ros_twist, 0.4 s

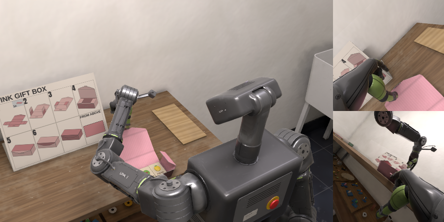R 352 25 -24, 59 44 -67, 54 40 74, 71, tips 15 -12 123, 15 106 124, 6 44 74, -10 40 66, -21 39 59. L 647 42 147, -1 0 -100, -98 20 1, 45, tips 15 -6 124, 15 -88 126, 6 -43 74, -10 -40 66, -21 -39 60. Base. Camera -503 637 1166, 66 -46 -60, -54 -84 5

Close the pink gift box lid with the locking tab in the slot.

right_twist: {linear: {x: 0.003, y: 0.000, z: 0.000}, angular: {x: 0.00, y: 0.00, z: 0.00}}
right_gripper: {position: 0.072}
right_thumb: {thumb_x: 0.000, thumb_y: 0.000, thumb_z: 0.000}
right_index: {index_x: 0.000, index_y: 0.000, index_z: 0.000}
right_middle: {middle_x: 0.000, middle_y: 0.000, middle_z: 0.000}
right_ring: {ring_x: 0.000, ring_y: 0.000, ring_z: 0.000}
right_little: {little_x: 0.000, little_y: 0.000, little_z: 0.000}
left_twist: {linear: {x: 0.094, y: -0.002, z: -0.011}, angular: {x: 0.00, y: 0.00, z: 0.00}}
left_gripper: {position: 0.045}
left_thumb: {thumb_x: 0.000, thumb_y: 0.000, thumb_z: 0.000}
left_index: {index_x: 0.000, index_y: 0.000, index_z: 0.000}
left_middle: {middle_x: 0.000, middle_y: 0.000, middle_z: 0.000}
left_ring: {ring_x: 0.000, ring_y: 0.000, ring_z: 0.000}
left_little: {little_x: 0.000, little_y: 0.000, little_z: 0.000}
cmd_vel: {linear: {x: 0.000, y: 0.000}, angular: {z: 0.000}}
